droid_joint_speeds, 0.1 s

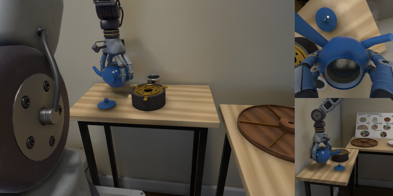R joints -7 42 89 0 48 -50, 925 80 85, 1 0 -100, 54 84 0, 109, tips 19 -63 148, 18 62 147, -18 61 147, -18 -63 147. Torso joints 337. Camera 179 -181 357, 88 16 -45, 16 -99 -5

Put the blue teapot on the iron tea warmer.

[0.32, -0.36, 0.38, -0.01, 0.01, -0.15, 0.25, 0.000, 0.000, 0.000, 0.000, 0.000, 0.000, 0.000, 0.000, 0.000, 0.000, 0.000, 0.000, 0.000]
